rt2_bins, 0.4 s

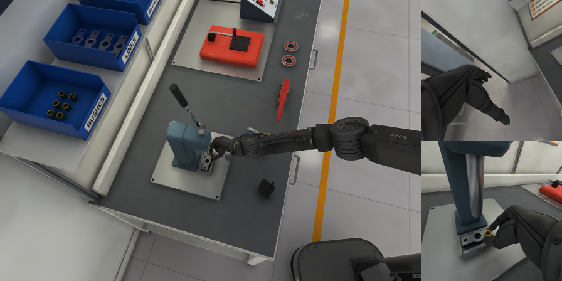R 584 -518 73, 50 22 -84, 41 -91 0, 4, tips 12 26 105, 13 50 106, 5 37 58, -8 35 51, -18 34 46. L 498 -21 582, 0 0 -100, -100 0 0, 81, tips 13 10 103, 18 -89 104, 3 -89 105, -11 -90 102, -24 -88 86. Camera 566 -98 1058, 2 -44 -90, -99 8 -6

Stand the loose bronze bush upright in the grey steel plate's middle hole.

0 127 130 128 128 128 128 255 128 128 128 128 128 128 128 128 128 128 128 128 128 128 128 128 128 128 128 128 128 0 128 128 128 128 128 128 128 128 128 128 128 128 128 128 128
